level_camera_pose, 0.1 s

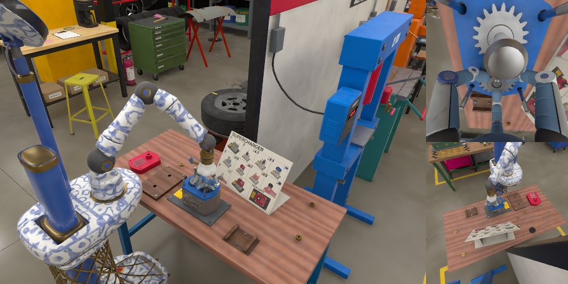R -27 985 1096, -2 100 -1, 90 2 44, 26, tips 0 -21 131, 18 11 131, -18 10 131. Base. Camera 1124, 0 55 83, 100 0 0
R493746524498600499590502544026t500500500i500500500m500500500 B500500500

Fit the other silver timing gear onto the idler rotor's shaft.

R493746524497600499590503544026t500499500i500501500m499500500
